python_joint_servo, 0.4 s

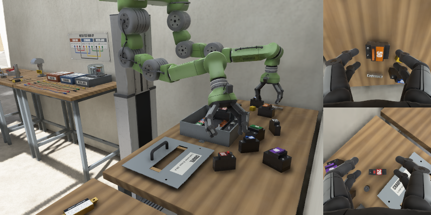R joints 8 -12 74 44 7 -94 156, 610 -360 152, 39 -42 -82, -72 -69 1, 85, tips 19 -50 146, 18 51 146, -18 50 147, -18 -50 147. L joints 7 15 61 21 40 -118 26, 603 265 97, 0 0 -100, -99 11 0, 85, tips 18 50 147, 18 -50 147, -18 -50 147, -18 50 147. Torso joints 814. Base. Camera 853 -1060 485, -56 76 -32, 81 58 -4
right.servo_j([0.135, -0.217, 1.300, 0.773, 0.119, -1.643, 2.718])
right.gripper.move(0.085)
right.move_thumb(0.019, -0.050, 0.146)
right.move_index(0.018, 0.051, 0.146)
right.move_middle(-0.018, 0.050, 0.147)
right.move_ring(-0.018, -0.050, 0.147)
left.servo_j([0.130, 0.266, 1.058, 0.360, 0.701, -2.068, 0.458])
left.gripper.move(0.085)
left.move_thumb(0.018, 0.050, 0.147)
left.move_index(0.018, -0.050, 0.147)
left.move_middle(-0.018, -0.050, 0.147)
left.move_ring(-0.018, 0.050, 0.147)
torso.move(0.814)
base.move(0.000, 0.000, 0.000)

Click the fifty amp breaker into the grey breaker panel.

right.servo_j([0.137, -0.215, 1.270, 0.767, 0.099, -1.599, 2.724])
right.gripper.move(0.086)
right.move_thumb(0.019, -0.051, 0.147)
right.move_index(0.018, 0.050, 0.147)
right.move_middle(-0.018, 0.051, 0.147)
right.move_ring(-0.018, -0.051, 0.147)
left.move_index(0.018, -0.051, 0.147)
left.move_middle(-0.018, -0.051, 0.147)
left.move_ring(-0.018, 0.051, 0.147)
